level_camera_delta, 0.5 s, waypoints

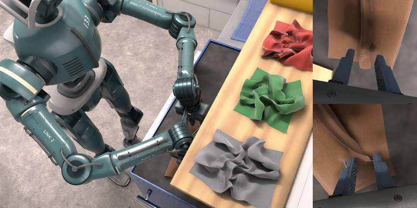R 9 1002 331, 15 98 -10, 85 -18 -49, 28. L 36 976 476, 18 98 -10, -85 21 49, 34. Base. Camera 1417, -10 86 50, 99 12 0

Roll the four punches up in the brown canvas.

R502507502506500510498 L500500500500500500500 B500500500
